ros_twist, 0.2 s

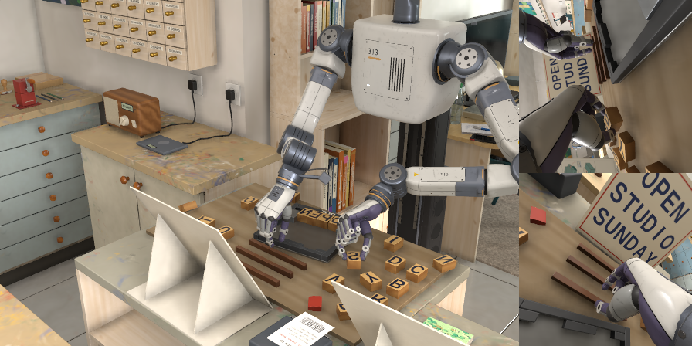R 607 8 62, 0 0 -100, 100 0 0, 11, tips 15 28 124, 15 65 125, 6 43 75, -10 40 66, -21 39 59. L 535 197 60, 59 49 -64, -64 77 0, 15, tips 14 -27 124, 15 -68 125, 7 -45 62, -10 -43 56, -22 -42 51. Base. Camera 1596 930 825, -65 -65 -39, -70 72 -2

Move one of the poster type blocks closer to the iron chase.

right_twist: {linear: {x: 0.000, y: 0.000, z: -0.082}, angular: {x: 0.00, y: 0.00, z: 0.00}}
right_gripper: {position: 0.011}
right_thumb: {thumb_x: 0.000, thumb_y: 0.000, thumb_z: 0.000}
right_index: {index_x: 0.000, index_y: 0.000, index_z: 0.000}
right_middle: {middle_x: 0.000, middle_y: 0.000, middle_z: 0.000}
right_ring: {ring_x: 0.000, ring_y: 0.000, ring_z: 0.000}
right_little: {little_x: 0.000, little_y: 0.000, little_z: 0.000}
left_twist: {linear: {x: -0.003, y: 0.003, z: -0.064}, angular: {x: -0.03, y: 0.04, z: 0.05}}
left_gripper: {position: 0.000}
left_thumb: {thumb_x: 0.000, thumb_y: 0.000, thumb_z: 0.000}
left_index: {index_x: 0.000, index_y: 0.000, index_z: 0.000}
left_middle: {middle_x: 0.000, middle_y: 0.000, middle_z: 0.000}
left_ring: {ring_x: 0.000, ring_y: 0.000, ring_z: 0.000}
left_little: {little_x: 0.000, little_y: 0.000, little_z: 0.000}
cmd_vel: {linear: {x: 0.000, y: 0.000}, angular: {z: 0.00}}
